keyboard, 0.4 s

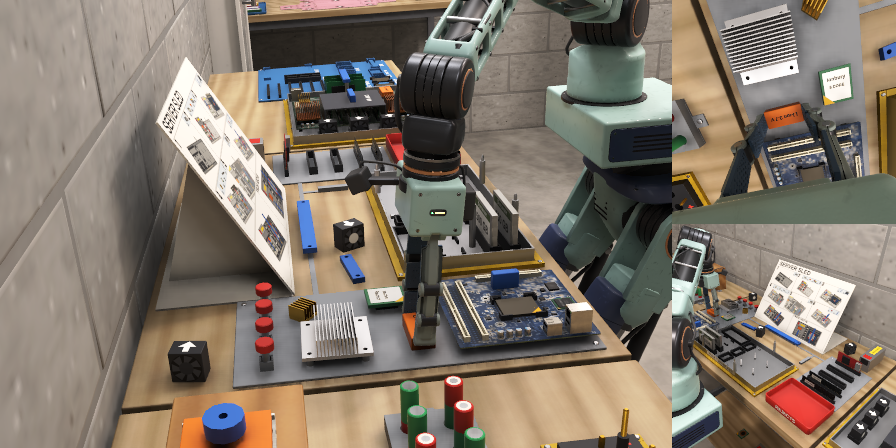R 73 478 814, -9 100 -1, -11 0 99, 59. Base. Camera 511, -2 40 92, 100 6 0

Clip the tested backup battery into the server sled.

> x10
